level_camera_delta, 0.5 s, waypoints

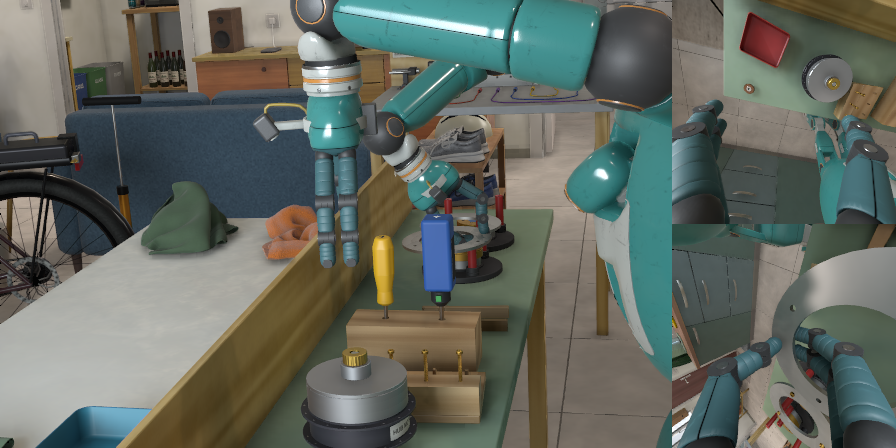R 203 510 1772, 63 77 5, -77 64 -8, 9, tips 0 -11 144, 12 15 147, -12 15 147. L -13 306 1098, 1 100 0, 7 0 100, 126, tips 0 75 145, 12 -74 147, -12 -74 147. Base. Camera 637, -2 26 96, 100 7 0

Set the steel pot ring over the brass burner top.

R495474620500461500491t500505498i500492497m500489496 L500500500
